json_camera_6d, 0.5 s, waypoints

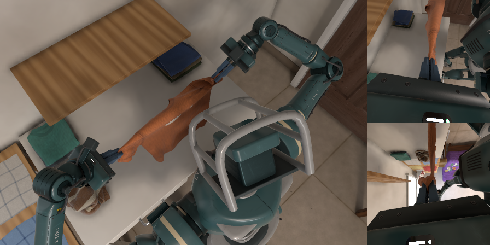R 107 -148 879, -69 68 25, 67 73 -15, 4. L -188 88 755, 43 -21 88, 67 73 -16, 2. Base. Camera 1891, 1 -43 -90
{"right": {"position": [0.107, -0.148, 0.879], "rotation": [0.285, -0.064, 0.956, 0.667, 0.730, -0.149], "gripper": 0.004}, "left": {"position": [-0.188, 0.088, 0.755], "rotation": [0.606, -0.653, -0.454, 0.667, 0.728, -0.158], "gripper": 0.002}, "base": [0.000, 0.000, 0.000]}

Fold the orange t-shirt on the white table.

{"right": {"position": [0.106, -0.148, 0.879], "rotation": [0.287, -0.066, 0.956, 0.666, 0.730, -0.150], "gripper": 0.006}, "left": {"position": [-0.189, 0.089, 0.755], "rotation": [0.605, -0.653, -0.455, 0.668, 0.728, -0.157], "gripper": 0.000}, "base": [0.000, 0.000, 0.000]}
